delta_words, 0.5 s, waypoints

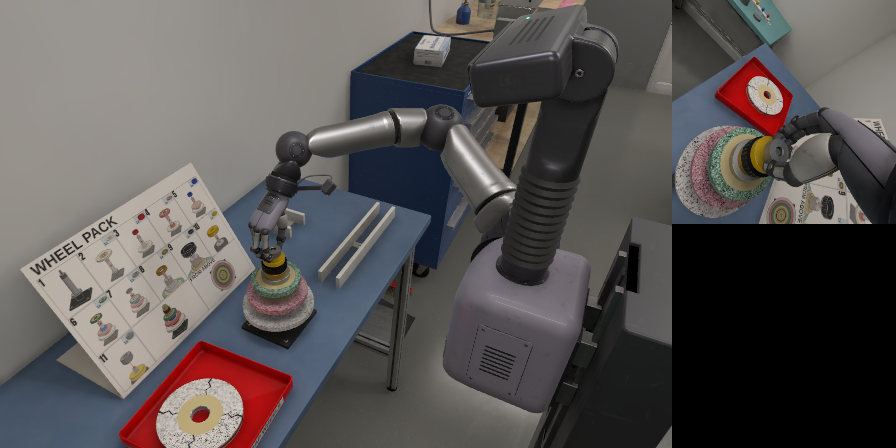R -124 604 745, 2 100 2, -59 2 -81, 22, tips 12 22 104, 20 57 105, 5 57 105, -8 34 51. Base. Camera 806, 0 59 81, 100 0 0

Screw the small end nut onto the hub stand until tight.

R near 1 cw 61 close 14t502522493i498488497m500489496r500501498 B500500500
